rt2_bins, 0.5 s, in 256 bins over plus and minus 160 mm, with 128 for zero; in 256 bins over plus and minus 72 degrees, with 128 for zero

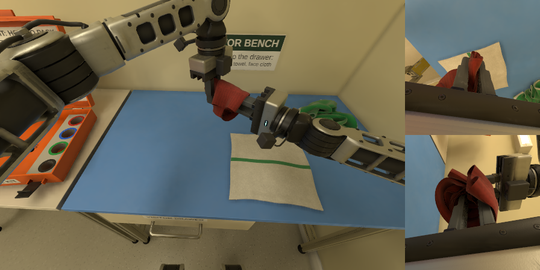R 463 -75 1046, 65 76 -4, -8 12 99, 18. L 504 -30 1027, -6 -8 -99, 76 -65 0, 13. Base. Head 0 48. Camera 119 0 1294, 67 0 -74, 0 -100 0

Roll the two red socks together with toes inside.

0 96 91 130 128 128 128 213 128 128 128 128 128 128 235 128 128 128 128 128
